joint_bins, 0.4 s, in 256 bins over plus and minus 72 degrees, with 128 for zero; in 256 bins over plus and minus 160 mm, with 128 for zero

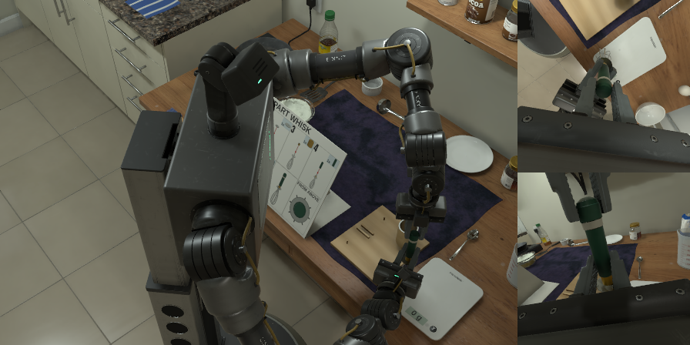R joints 24 25 -54 98 -16 6 -147, 494 40 202, 36 93 -2, 93 -36 0, 20. L joints 106 5 -113 99 -64 13 93, 493 40 274, -1 -4 -100, 100 0 -1, 24. Torso joints 821. Base. Camera 282 -963 1570, -11 66 -74, 99 13 -4

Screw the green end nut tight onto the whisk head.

128 128 128 128 128 128 128 0 135 125 117 129 140 132 45 0 127 128 128 128
